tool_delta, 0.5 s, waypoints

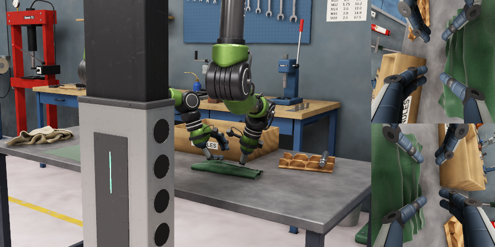R 215 401 1632, -2 62 78, 35 -73 59, 23, tips 0 -21 146, 12 20 147, -12 20 147. L 136 400 1678, 70 62 35, -35 73 -58, 23, tips 0 21 145, 12 -19 146, -12 -19 146. Base. Camera 458, 0 17 99, 100 0 0

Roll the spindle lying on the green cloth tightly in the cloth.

R512476475500500500499t500500500i500500500m500500500 L511524475500500500501t500500500i500499500m500500500 B500500500
